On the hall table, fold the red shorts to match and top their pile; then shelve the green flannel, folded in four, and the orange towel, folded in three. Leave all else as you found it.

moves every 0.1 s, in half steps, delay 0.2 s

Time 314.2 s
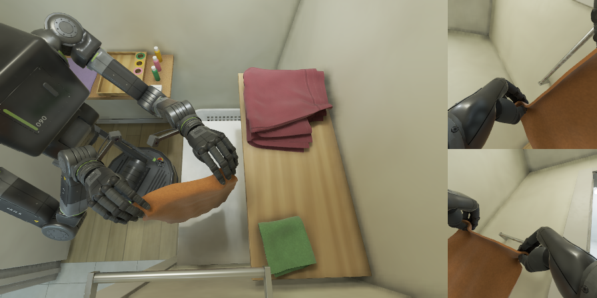C567 R462619264575538447529408475000t512546622i521553626m503555626r487547622l472549610e379682262 L506619280554538425478592532000t515455621i522445625m504446624r488450622l472448609e440669373

R510498481506502507500 L510498481508502506500t504475487r500501500
L502496491
R499498498501500502500
hold
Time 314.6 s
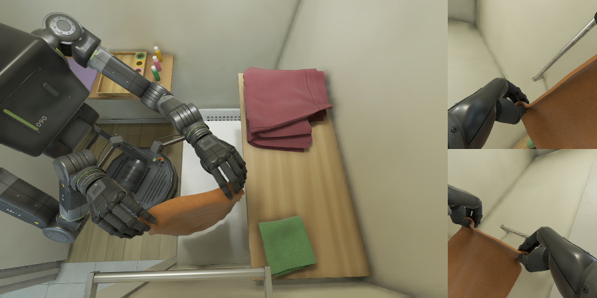C567 R465619259572546448535411469000t512547622i521553626m503555626r487547622l472549610e381680261 L509619274550546427474589538000t515455621i523445625m503446624r488450622l472449609e443663372

L499498502
hold
hold
Lm502509496
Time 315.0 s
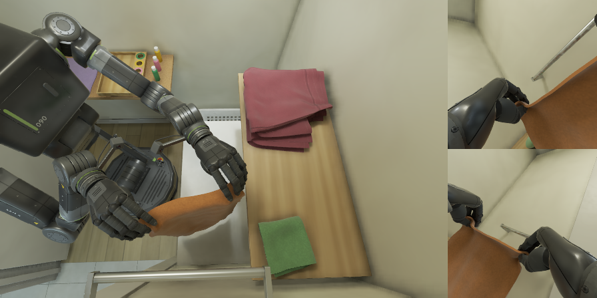C567 R465619258572547448535412469000t512547622i521553626m503555626r487547622l472549610e381679261 L509619274550547427474588539000t515454622i523445625m503446624r488451622l472449609e444663371

R497496503 L497496503
hold
L497496503
R497496503
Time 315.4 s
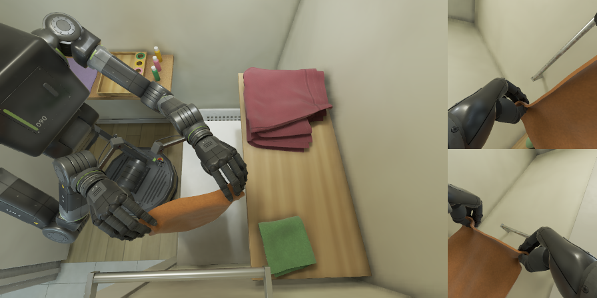C567 R465619258572547448535412469000t512547622i521553626m503555626r487547622l472549610e381679261 L509619274550547427474588539000t515454622i523445625m504446625r488451622l472449609e444663371

hold
hold
hold
hold
